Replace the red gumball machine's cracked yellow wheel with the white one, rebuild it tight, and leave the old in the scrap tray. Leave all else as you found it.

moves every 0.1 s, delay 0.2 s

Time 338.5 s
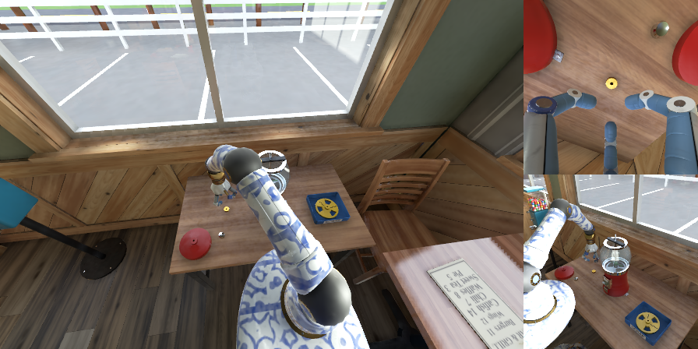C549 R448695378501600499402501483043t500470633i525515632m474515633e485580326 E493549

R500528500501497500500
R500515500
R500505500
hold
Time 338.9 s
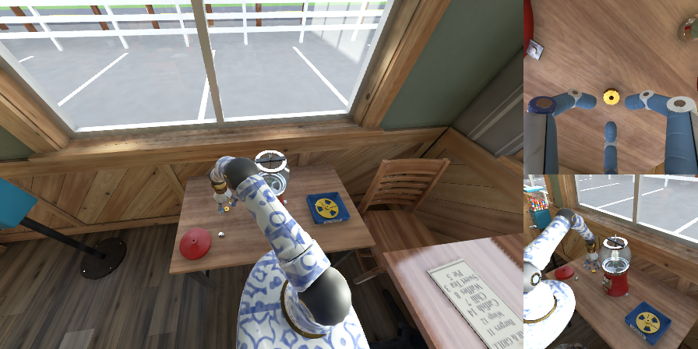C549 R448711378501600500403501474043t500470633i525515632m474515633e482592330 E493549

hold
hold
R500505500499500500500
R500511500
R500516500500500501500
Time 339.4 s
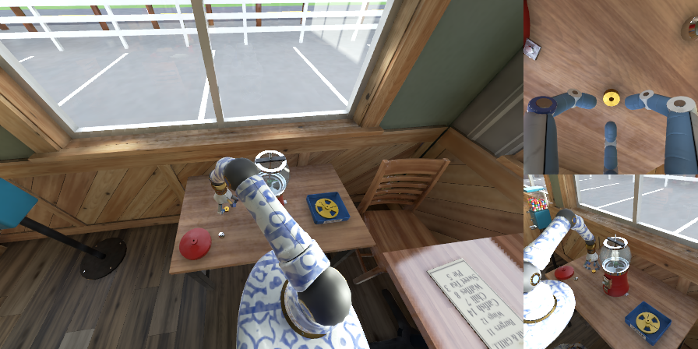C549 R448712378501600501403501474043t500470633i525515632m474515633e482593331 E493549

R499518500
R499516500
R500511500
R500505500
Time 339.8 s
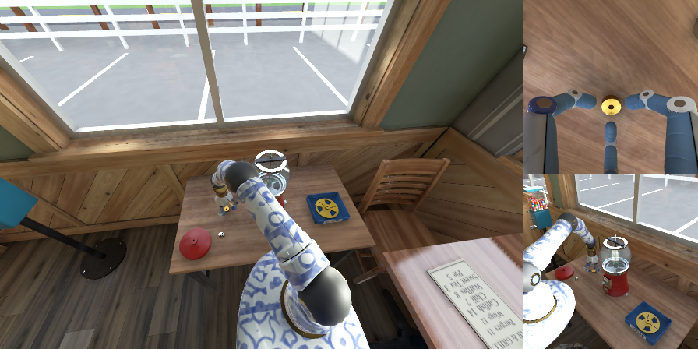C549 R448718378500600500403500474043t500470633i525515632m474515633e482598332 E493549

hold
R500500500
hold
Rt500504500i498498500m503498500
